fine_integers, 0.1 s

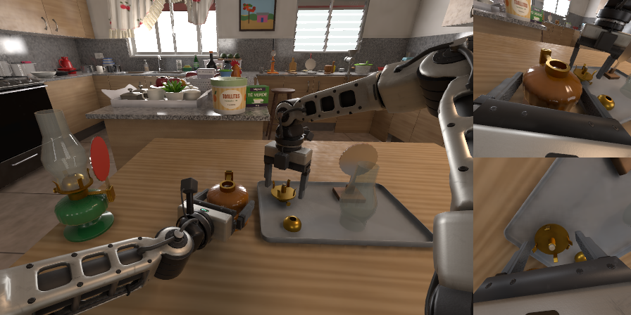R 437 -477 844, -1 0 -100, -96 -28 1, 88. L 473 -311 857, 47 -87 -17, -88 -47 0, 110. Base. Head -38 25. Camera 113 -57 1177, 71 -56 -42, -62 -79 0
43663,-47665,84408,25084,-18859,-95,8800,47342,-31095,85707,17147,-10318,14477,11000,0,0,0,-6646,4375

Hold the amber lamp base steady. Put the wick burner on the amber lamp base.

43663,-47663,83674,25096,-18867,-76,8800,47838,-31949,85455,17160,-10305,14489,11000,-2,2,2,-6643,4375
